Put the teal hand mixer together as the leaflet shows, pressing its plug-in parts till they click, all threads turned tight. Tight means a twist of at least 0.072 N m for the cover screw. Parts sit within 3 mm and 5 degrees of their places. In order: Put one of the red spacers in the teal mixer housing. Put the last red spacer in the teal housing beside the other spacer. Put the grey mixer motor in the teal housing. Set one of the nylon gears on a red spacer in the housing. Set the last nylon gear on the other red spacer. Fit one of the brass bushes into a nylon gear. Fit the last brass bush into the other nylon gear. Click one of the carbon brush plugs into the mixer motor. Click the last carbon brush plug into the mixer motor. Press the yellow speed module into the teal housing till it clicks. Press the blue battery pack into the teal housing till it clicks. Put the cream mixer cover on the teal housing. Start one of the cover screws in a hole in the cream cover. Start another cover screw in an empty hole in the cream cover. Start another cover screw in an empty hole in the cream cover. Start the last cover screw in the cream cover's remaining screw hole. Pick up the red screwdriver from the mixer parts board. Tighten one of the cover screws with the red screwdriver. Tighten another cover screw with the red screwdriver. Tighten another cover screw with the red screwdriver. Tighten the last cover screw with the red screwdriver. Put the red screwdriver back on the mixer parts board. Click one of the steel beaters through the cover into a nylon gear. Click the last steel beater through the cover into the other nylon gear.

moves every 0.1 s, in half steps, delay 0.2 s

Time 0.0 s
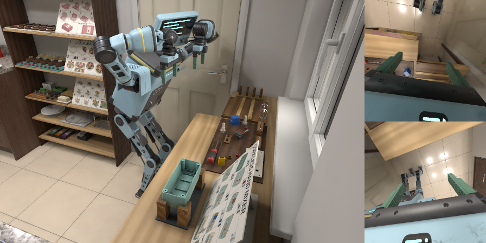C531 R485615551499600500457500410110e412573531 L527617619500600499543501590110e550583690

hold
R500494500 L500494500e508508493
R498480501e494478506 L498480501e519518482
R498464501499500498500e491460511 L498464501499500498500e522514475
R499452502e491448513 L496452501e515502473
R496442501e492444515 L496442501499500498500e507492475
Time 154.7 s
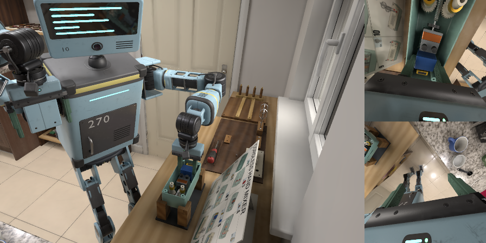C531 R409591390499600500425500434110e334542406 L507664431501600499406501534045e538602501

L501518502
L500524500e499504498
L500524500
hold
L501522502
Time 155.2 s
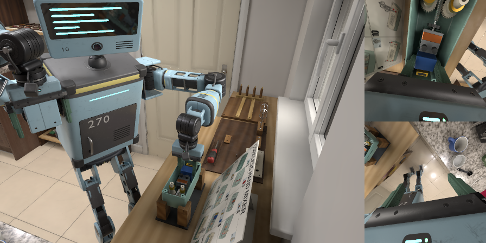C531 R409591390499600500425500434110e334542406 L507665431501600499406501534045e538602501

hold
hold
L501514502
L501508502
L501500502
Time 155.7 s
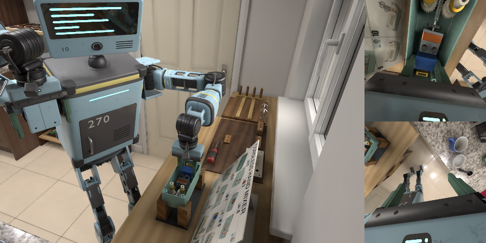C531 R409591390499600500425500434110e334542406 L507665430500600500406501534045e538601501

L501494502
L501492502
hold
hold
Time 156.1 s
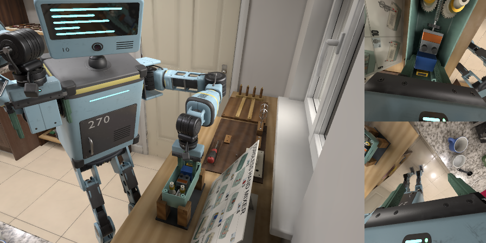C531 R409591389499600500425500434110e334543406 L507665431500600500406500534045e538602501

hold
hold
L500500500
L498502501500500500510
L498502501500500500505
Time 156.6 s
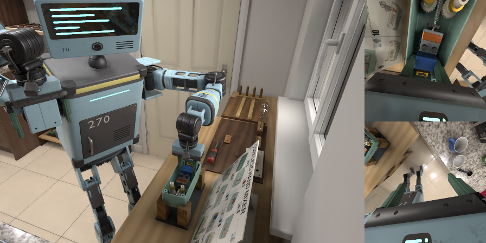C531 R409591389499600500425500434110e334543406 L507665431500600500406500534045e538601501

L500498500
L500484500
L500464500
L500442500
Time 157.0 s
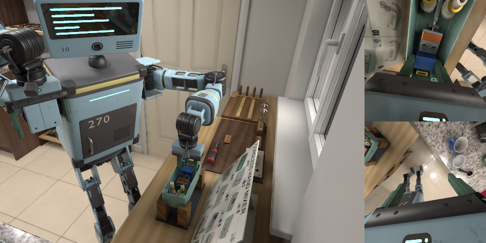C531 R409591389499600500425500434110e334542406 L507664431500600500406500534050e538601501

L503430503501502502500
L516450512501510502500
L535482525502520499540
L559510549502534499540
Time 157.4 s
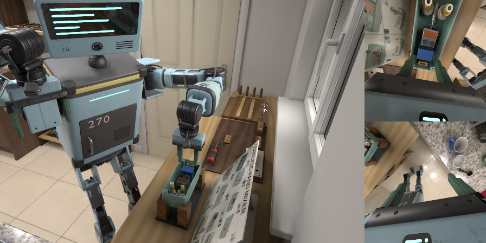C531 R409591389499600500425500434110e334542406 L508651431500600499406500535050e538596502

L577524566500544500540e526514584
L586534576500550500536e523516595
L587536578500552500500
L588540576501552502500
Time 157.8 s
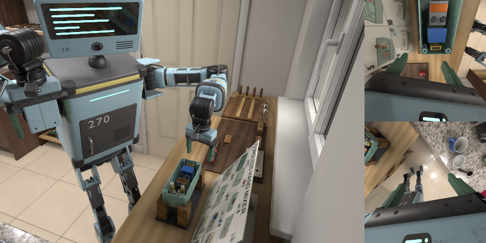C531 R409591389499600500425500434110e334543406 L522654443500600500420500559093e542597515

L589540571501552502500
L594540567500554500500
L598540562500554500500
L601540557502552499500
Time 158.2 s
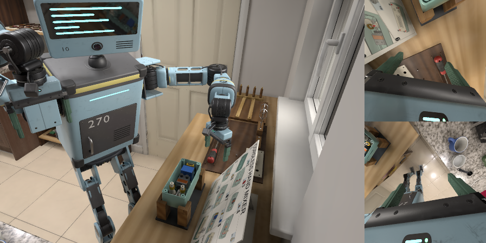C531 R409591389499600501425500434110e334542406 L541662459499600499449500586107e544602534

L605538549502552499500e497508530
L610536544500554500500
L611532535499554498500
L611532529499552498500
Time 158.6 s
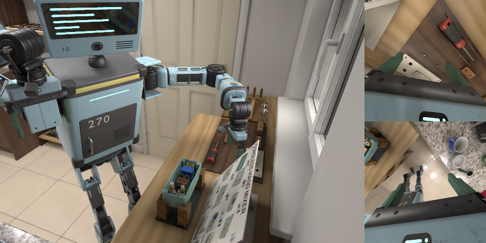C531 R409591390499600500425500434110e334542406 L561670470499600500481500598107e543606544

L605530522500548500500
L586526514500540500500
L560520505499528498500
L529512499499516498500
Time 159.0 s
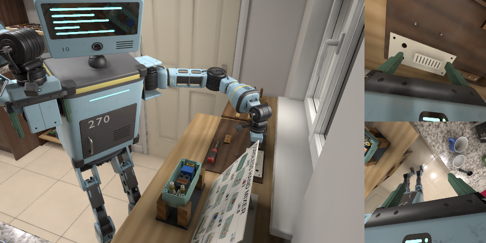C531 R409591390499600500425500434110e334542406 L585677477499600500520500598107e544609541

L508502498
hold
hold
L499500498
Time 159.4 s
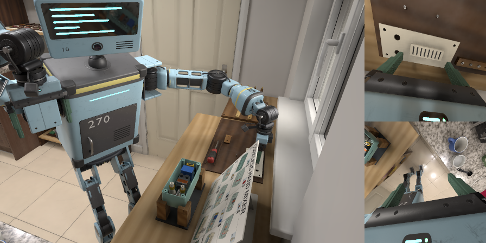C531 R409591389499600500425500434110e334542406 L593680478500600500533500594107e544611536

hold
L499500498
L499500498
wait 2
L489512505500498500500
L480524508
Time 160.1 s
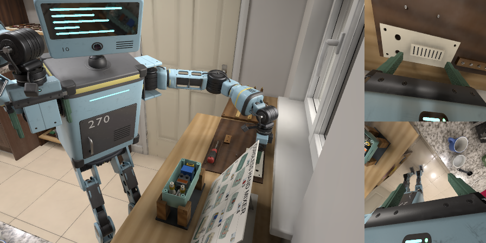C531 R409591389499600500425500434110e334542406 L593680478500600500533500594107e544611536

L484530509
L493526504
L496516501
hold
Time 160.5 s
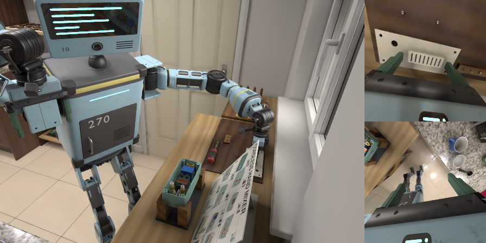C531 R409591390499600500425500434110e334542406 L590685480500600500532500595107e544612539

hold
L500500500500498500460
L502500499500498500460
L500500500500500500460
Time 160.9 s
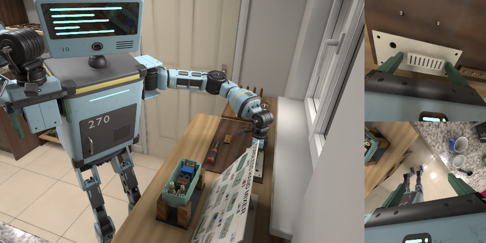C531 R409591389499600500425500434110e334542406 L589686480500600500532500595107e544613539

L500500500500502500460
L500500500500500500490
L500500500500500500490
L500500500500500500490
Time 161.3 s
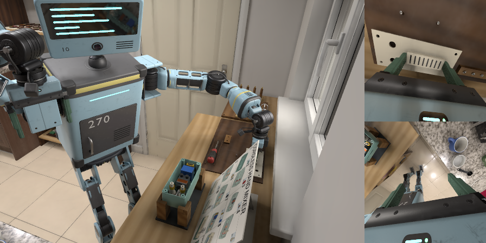C531 R409591389499600500425500434110e334542406 L589686480500600500532500595089e544613539

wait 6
L501500502
hold
hold
hold
L498484501
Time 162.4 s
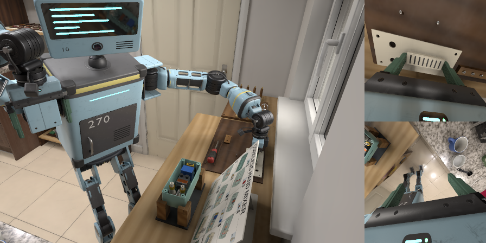C531 R409591389499600500425500434110e334542406 L590686480500600500532500595089e544613539

L494464500
L479438500e500468521
L458420500
L432418498
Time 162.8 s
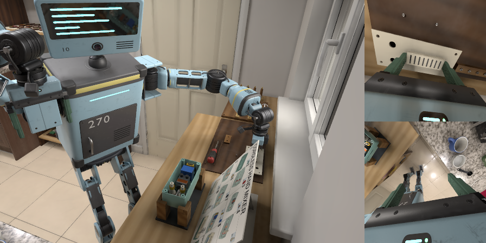C531 R409591389499600500425500434110e334542406 L588681480500600500532500595089e544612540

L411428496
L398438494
L393446491501502502500
L389454486
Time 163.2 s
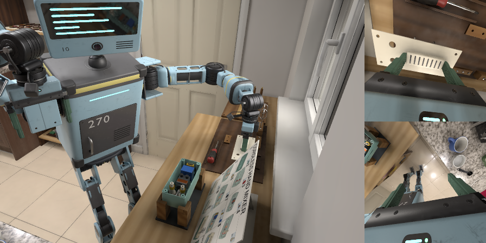C531 R409591389499600500425500434110e334542406 L572664479501600500532500595089e542605549

L387460480
L386466476e502482487
L385470472e504480474
L385474466e507484454
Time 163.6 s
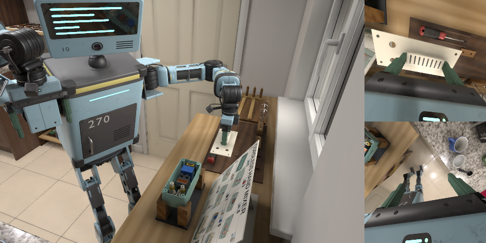C531 R409591390499600500425500434110e334542406 L551655476501600500532500595089e541602553

L387478457e508484437
L390482448501502502500e507480420
L398486439e503480407
L408490426e496482392
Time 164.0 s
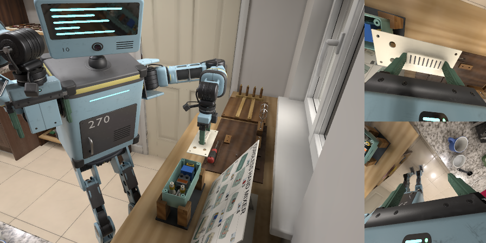C531 R409591390499600500425500434110e334543406 L527650469501600500532500595089e543598544

L421496411e487482381
L445502396
L472508387
L501512389
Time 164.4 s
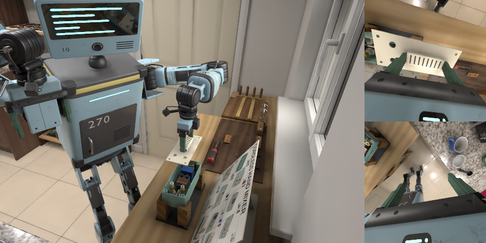C531 R409591390499600500425500434110e334543406 L505647450500600501533499594089e542594521

L523516397498502499500
L532518421
L530516447
L520510475
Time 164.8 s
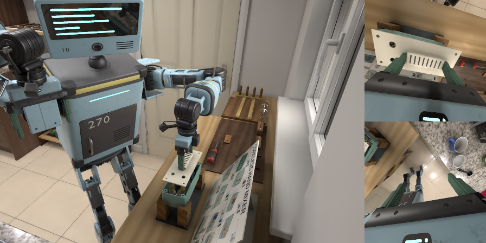C531 R409591389499600500425500434110e334543406 L506650427500600501534499594089e536595499

L508504493
hold
hold
L493500504
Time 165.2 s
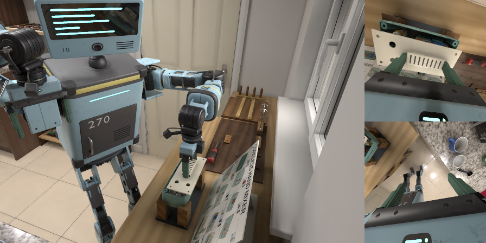C531 R409591389499600500425500434110e334543406 L509652422500600500534500594089e534597495

L483502507
L480502508
L481502508
L489504505
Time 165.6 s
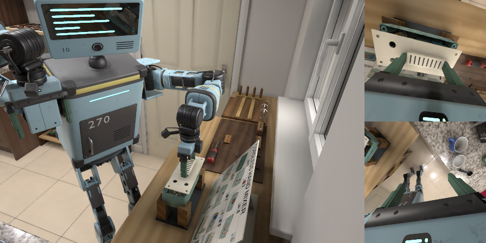C531 R409591389499600500425500434110e334543406 L508652422500600500534500594089e535597495

L496508501
L500508500e498496499
L500506500
L500506500
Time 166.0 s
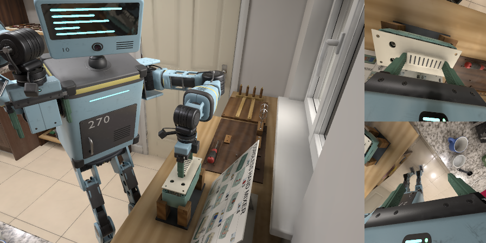C531 R409591389499600500425500434110e334543406 L505653424500600500534500594089e535597495

L501514502
L500508500
hold
hold
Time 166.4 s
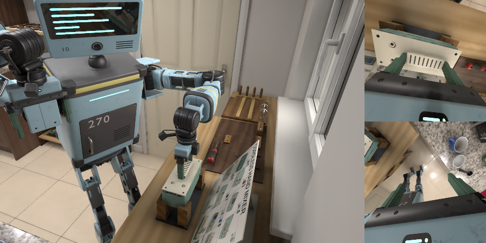C531 R409591389499600500425500434110e334542406 L505656424500600500534500594089e534597495

L500508500
L500514500
L500512500
hold
hold
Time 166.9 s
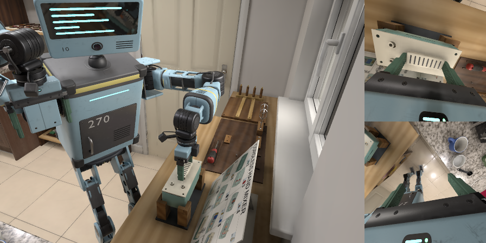C531 R409591389499600500425500434110e334542406 L505657424500600500534500594089e534598495

L500502500
L500500500500500500512
hold
hold
hold
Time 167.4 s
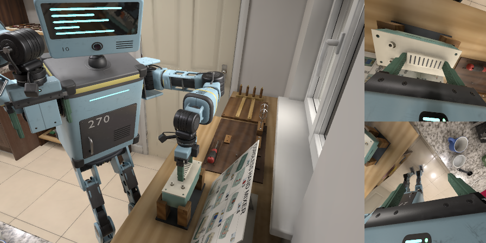C531 R409591389499600500425500434110e334542406 L505658424500600500534500594099e534599495

hold
L500494500
L500486500
L500480500
L500478500
L500486500
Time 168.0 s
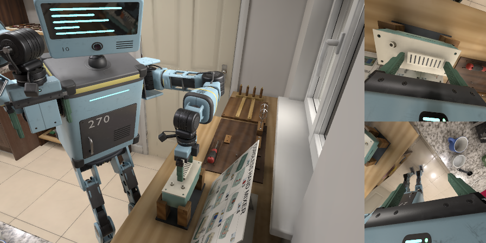C531 R409591389499600500425500434110e334542406 L505657424500600500534500594101e534598495

L500494500
hold
hold
L517490514500496500500
L537484531500492500460
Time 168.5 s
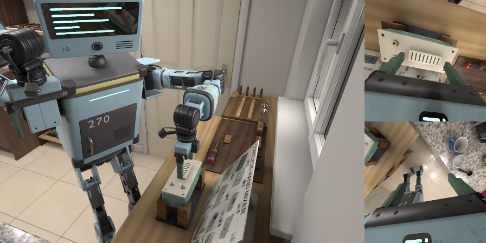C531 R409591389499600500425500434110e334542406 L505653424500600500534500594101e534596495

L561490550499488498460
L581504567499484498460
L592514576499480498460
L593520578501480498460e524508591
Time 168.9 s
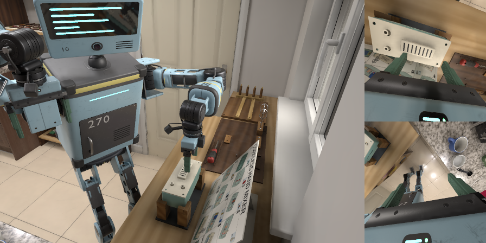C531 R409591389499600500425500434110e334542406 L512651430501600500529500596081e538596503

L593524578501482498465e517508589
L592524576499482498500e512512586
L590526577499482498500
L592528576501480498500
